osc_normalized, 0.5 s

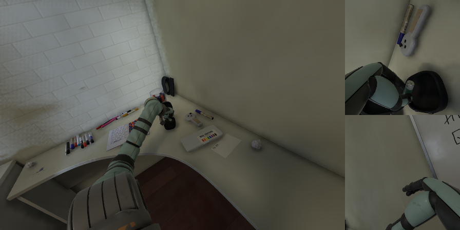R 461 -75 335, 3 97 -24, 96 4 28, 81, tips 13 -10 103, 18 89 104, 3 90 105. L 405 714 53, -8 45 -89, -99 -14 2, 3, tips 13 -30 103, 13 -52 105, 5 -37 52. Camera 188 81 507, 31 78 -55, 83 -50 -24

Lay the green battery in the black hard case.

[0.000, 0.000, 0.000, 0.000, 0.000, 0.000, -1.00, 0.000, 0.000, 0.000, 0.000, 0.000, 0.000, 0.000, 0.000, 0.000, 0.012, -0.007, -0.112, 0.000, 0.000, 0.000, 1.00, 0.000, 0.000, 0.000, 0.000, 0.000, 0.000, 0.000, 0.000, 0.013]
